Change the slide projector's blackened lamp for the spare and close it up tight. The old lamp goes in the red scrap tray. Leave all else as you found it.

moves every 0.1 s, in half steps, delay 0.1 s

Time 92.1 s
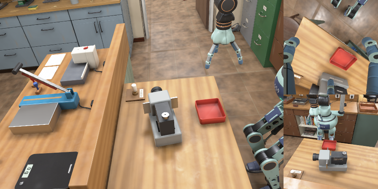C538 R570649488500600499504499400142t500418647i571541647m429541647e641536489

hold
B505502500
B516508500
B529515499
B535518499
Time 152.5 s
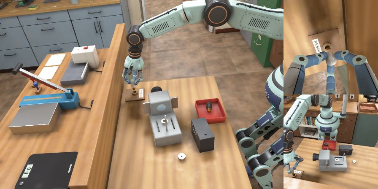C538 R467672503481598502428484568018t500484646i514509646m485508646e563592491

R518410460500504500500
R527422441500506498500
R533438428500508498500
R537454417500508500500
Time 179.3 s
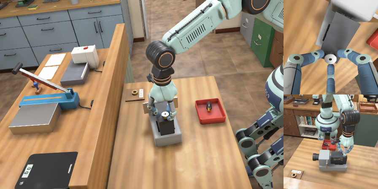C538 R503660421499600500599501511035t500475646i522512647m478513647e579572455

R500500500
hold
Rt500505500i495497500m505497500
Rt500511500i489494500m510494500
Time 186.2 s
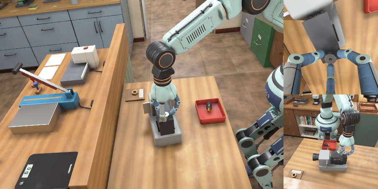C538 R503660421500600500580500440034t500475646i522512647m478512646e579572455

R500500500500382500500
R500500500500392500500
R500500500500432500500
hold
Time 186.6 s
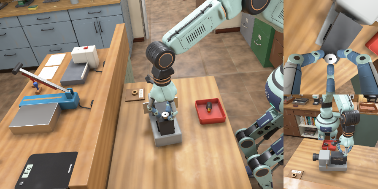C538 R503660421500600500599500516034t500475646i522512647m478512646e579572455

R500500500500496500500
hold
Rt500505500i495497500m505498500
Rt500511500i490494500m510495500
Rt500511501i489494500m510495500
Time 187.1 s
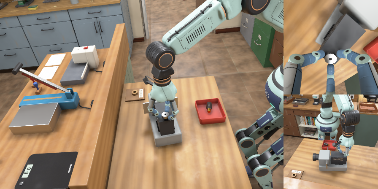C538 R503660421500600500598500521026t500479646i518510647m482511647e579572455

Rt500499500i499499499m501499499
Rt500504496i492495494m506496495
Rt500511492i485491489m514492490
R500500500500508500500t500510495i487493493m511494494
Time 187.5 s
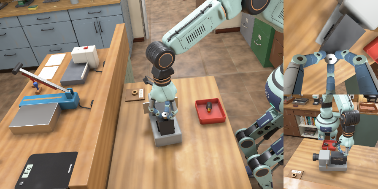C538 R503661421500600500598500521021t500480646i516509646m484509645e579572455

R500498500500546500500i488494494m510495495
R500498500500588500500
R500498500500608500500m509494495
R500498500500612502500t500510495i486493492m511492493
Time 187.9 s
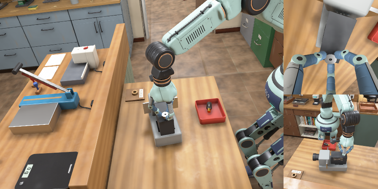C538 R503661421500600500595500467021t500481645i516508646m485509645e578573455

R500498500500610502500t500512494i484492491m513491492
R502498500500612500500t500513494i482491490m515490491
R500498500498614500500
R500498500498612502500i483492490
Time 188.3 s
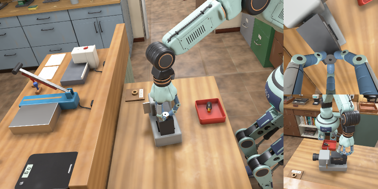C538 R503661421500600500549500413020t500481645i516508645m485509645e579572455

R500498500500612502500
R500498500500612500500
R500498500500612500500
R502498500498614500500
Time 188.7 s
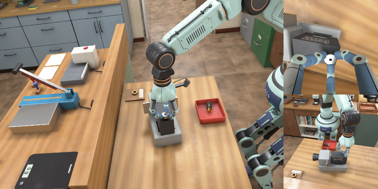C538 R503661421500600500469500405020t500481645i516508645m485509645e579572455

R502498500498614502500
R502498502500612500500
R502498500500612500500
R500498500500612500500
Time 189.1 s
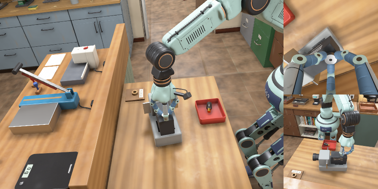C538 R503661421500600500405500469020t500482645i516508645m484510645e579572455

R502498500498612502500
R502498500498612502500
R502498500500610500500m515488491
R500498500500610500500
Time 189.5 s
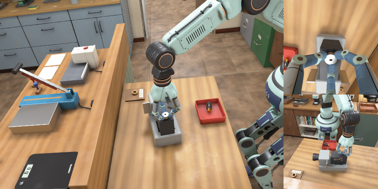C538 R503661421500600500409500541020t500482645i516508646m485510645e579572455

R502498500500610502500
R502498500500612502500
R502498500498612500500
R502498500498612500500
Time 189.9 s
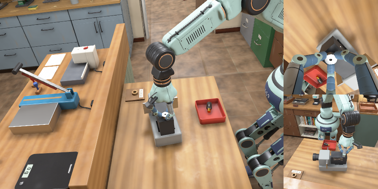C538 R503661421500600500468500595020t500482645i516508645m485509645e579572455

R502498500500612500500
R502498500500614500500
R502498500500612502500
R502498500500602502500
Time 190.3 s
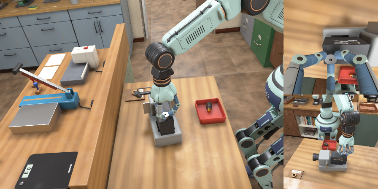C538 R503661421500600500550500587020t500482645i516508645m485509645e578573455

R502498500500564500500
R502498500500524500500i482493490m514489491
R502498498500504500500
hold
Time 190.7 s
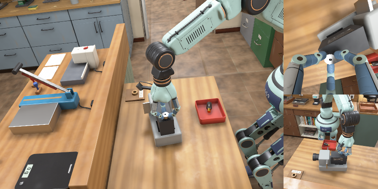C538 R503661421500600500579500561020t500481645i516508645m485509645e579572455

Rt500510495i486495493m511492494
R500498500500498500500t500503498i495498498m504497498
R500498500500494500500t500499500i501500500m499500500
R502498500500486500500t500497500i503501500m497501500
R500498498500474500500t500497500i503502500m497502500
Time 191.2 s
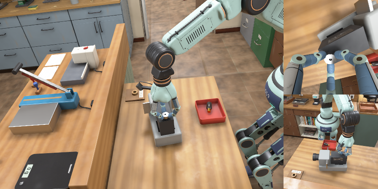C538 R503661421500600500577500563024t500479646i517509646m483509646e579572455

R500500498500438500500
R500500500500402500500t500499500i501501500m499501500
R500500502502386498500i502502500m498501500
R500500502502382498500t500499501m498501501
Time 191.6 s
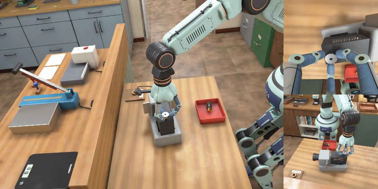C538 R503661421500600500534500594029t500477645i520510646m481511645e579572455

R500500500500382500500t500498501m498501501
R500500500500382500500i501501501m498501501
R500500500500382500500
R500500500500384498500
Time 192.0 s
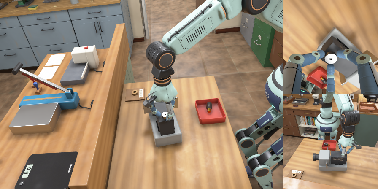C538 R503661421500600500458500591033t500475646i521512646m479512646e579572455

R500500500502384498500i500501500
R500500500502382500500
R500500500500382500500
R500500500500382498500
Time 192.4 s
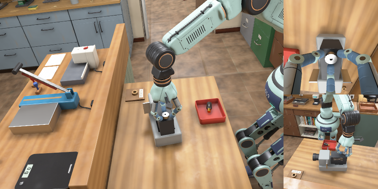C538 R503661421499600500401499515034t500475646i522513647m478512647e579572455

R500500500500382498500
R500500500500382500500
R500500500502384500500
R500500500502384500500
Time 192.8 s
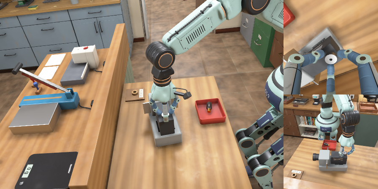C538 R503661421500600500419499441034t500475646i522513647m478512647e579572455

R500500500500382498500
R500500500500380498500
R500500500502382500500
R500500500502382500500
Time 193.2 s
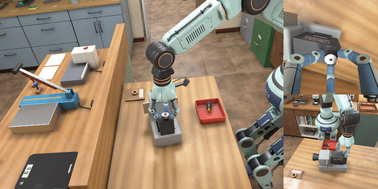C538 R503661421500600500493500400034t500475646i522513647m478512647e579572455

R500500500500382500500
R500500500500382498500
R500500500502384498500
R500500500502384500500
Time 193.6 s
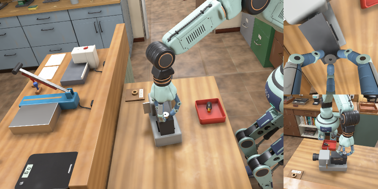C538 R503661421500600500580500440034t500475646i522513647m478512647e578573455

R500500500500382500500
R500500500500390500500
R500500500500430500500
hold
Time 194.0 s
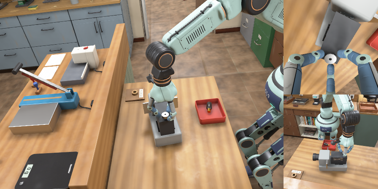C538 R503661421500600500599500511034t500475646i522513647m478512647e579572455

hold
hold
Rt500511500i490494500m510494500
R500500500500500500500
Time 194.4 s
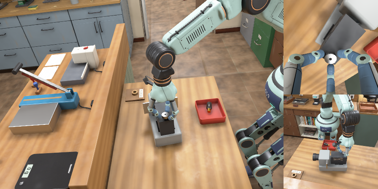C538 R503661421500600500598500521034t500475646i521513647m479512647e579572455

Ri492495500m508496500
Rt500503497i496497496m505497496
Rt500509494i488493491m513493491
Rt500513492i484491489m516490489
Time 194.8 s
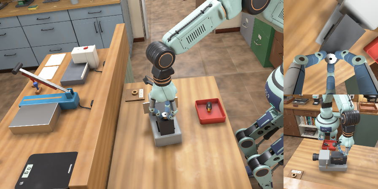C538 R503661421500600500598500521022t500481646i516509646m484509646e579572455

R500500500500524500500t500510495i489493493m512493493
R500498500500570500500i489493494
R500498500500600500500
R500498502500608500500t500510495i488493493m512492493
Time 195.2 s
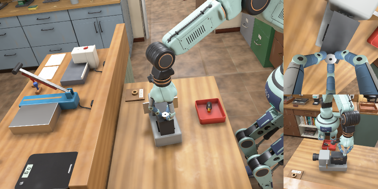C538 R503661421500600500597500477021t500481646i516509646m484509646e579573455

R500498502500610502500t500512494i486492492m514491491
R502498502500612502500t500514494i484491491m516490490
R502498500498612500500t500514493i483490490m517489489
R502498500498614500500
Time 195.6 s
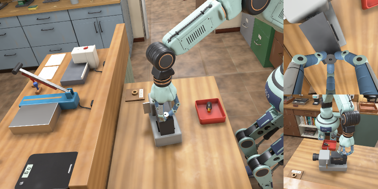C538 R503661421499600500558500419020t500482646i515509645m484509646e579572455

R502498500500612500500
R502498500500612500500
R502498500500612500500
R502498500500610502500
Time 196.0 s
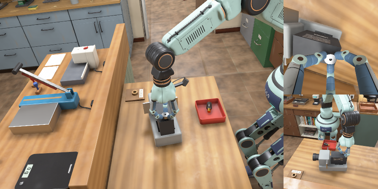C538 R503661421500600500469500405020t500482645i515509645m484509646e578573455

R502498500500612502500
R502498500498614500500
R502498500498612500500
R502498500500612502500
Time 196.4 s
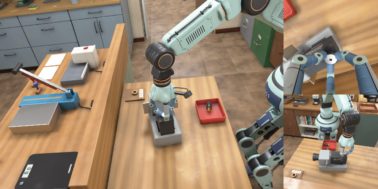C538 R503661421500600500413500450020t500482645i515509645m484509646e578573455

R502498500500612502500
R502498500498610500500
R502498500498612500500
R502498500500612502500
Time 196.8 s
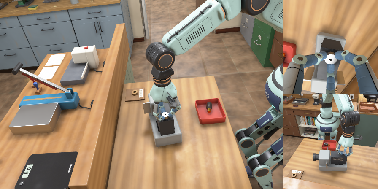C538 R503661421500600500409500541020t500482645i515509646m484509645e578573455

R502498498500612502500
R500498498500612500500
R500498500498612500500
R500498500500612502500
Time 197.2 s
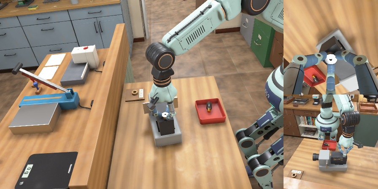C538 R503661421500600500459500591020t500482645i515509646m484509645e578573455

R500498500500610502500
R500498500500612500500
R500498500500612500500
R500498500500614502500
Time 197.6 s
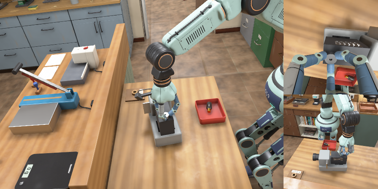C538 R503661421500600500549500587020t500482645i516509646m484509645e578573455

R500498500500586502500
R500498500500542500500
Rt500511495i486491492m514491492
Rt500509496i489492494m511492494
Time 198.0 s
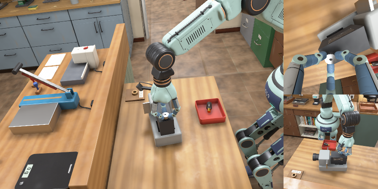C538 R503661421500600500579500561020t500482645i516509646m484509645e578573455

hold
hold
R500498500500498500500t500507497i492494496m509494496
R500498500500496500500t500502499i497498499m503498499
R500498500500488500500t500499500i501500500m499501500
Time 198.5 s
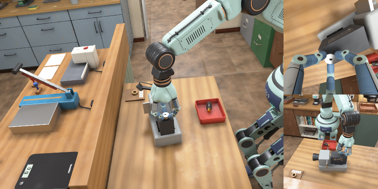C538 R503661421500600500578500562022t500481646i516509646m484509646e578573455

R500498500500474500500t500497500i503501500m497501500
R500500500500438500500t500496500i503502500m497502500
R500500500500404500500
R500500500500388500500t500499500
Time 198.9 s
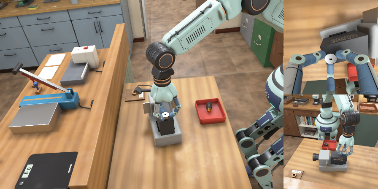C538 R503661421500600500545500590029t500477646i519511646m481511646e579572455

R500500500500384498500t500499500i502501500m499501500
R500500500502384498500t500499500i502501500m498501500
R500500500500384500500t500498500i502501500m498501500
R500500500500384500500
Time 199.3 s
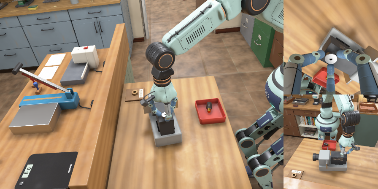C538 R503661421500600500471500596032t500476646i521512646m479512646e578573455

R500500502500384498500m499501500
R500500500500386498500
R500500500500386500500
R500500500500384500500
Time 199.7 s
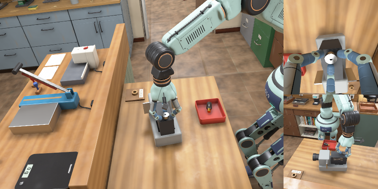C538 R503661421500600500408500540035t500475646i522513646m478513646e578573455

R502500500502384500500
R500500500502386500500
R500500500500382498500
R500500500500384498500
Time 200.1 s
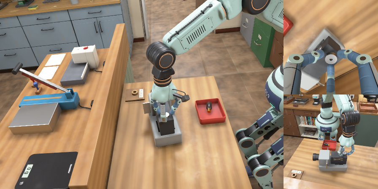C538 R503661421499600500410500456035t500475646i522513646m478513646e579572455

R500500500502384500500
R500500500502384500500
R500500500500384498500
R500500500500384498500
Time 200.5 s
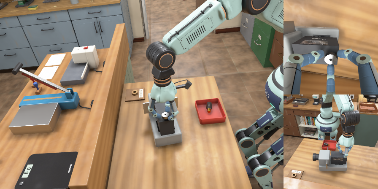C538 R503661421500600500486500401035t500475646i522513646m478513646e579572455

R500500500500392500500
R500500500500434500500
R500500500500478500500
hold
